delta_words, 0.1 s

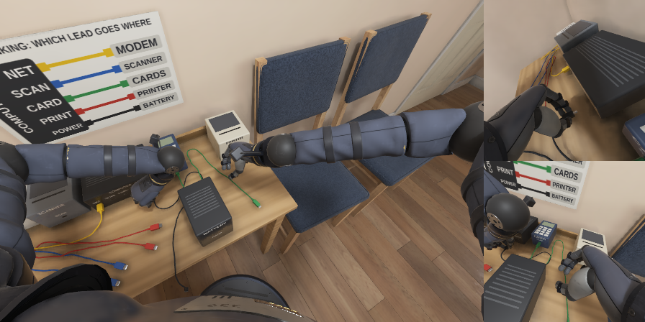R -38 524 338, -38 91 -17, -41 0 91, 20, tips 15 29 124, 24 64 125, 7 65 126, -10 40 66, -21 39 60. L -302 632 309, -8 99 13, 88 1 48, 7, tips 15 -36 123, 24 -58 125, 5 -58 125, -10 -43 56, -22 -42 51. Base. Head 9 54. Camera 685, 0 81 58, 100 0 0

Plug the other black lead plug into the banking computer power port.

R right 0 open 1t500500500i499500501m501500500r500500500l500500500 L left 9 down 10 away 17 tipaway 1 close 7t503475489i497514494m500512494r500500500l501501501 B500500500 E500500
